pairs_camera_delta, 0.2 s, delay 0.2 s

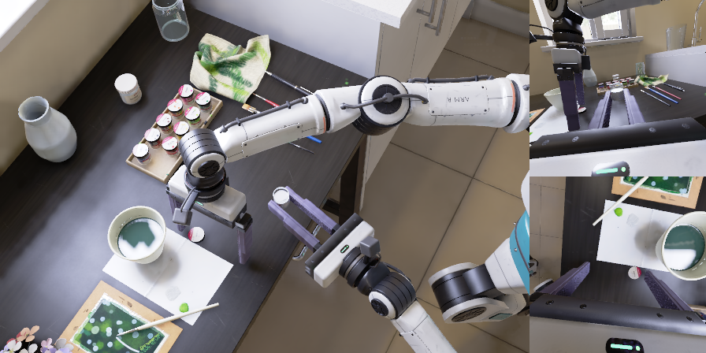R -97 118 1219, 0 60 80, -86 -41 31, 128. L 32 45 1187, -70 -59 40, 71 -64 29, 28. Camera 1138, -8 -48 -87

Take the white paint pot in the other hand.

R: position x=+1 y=+3 z=+5 rotation rx=+0.0 ry=+0.0 rz=+0.1 | L: position x=+0 y=+0 z=+0 rotation rx=-0.1 ry=-0.1 rz=+0.0 grip=-10
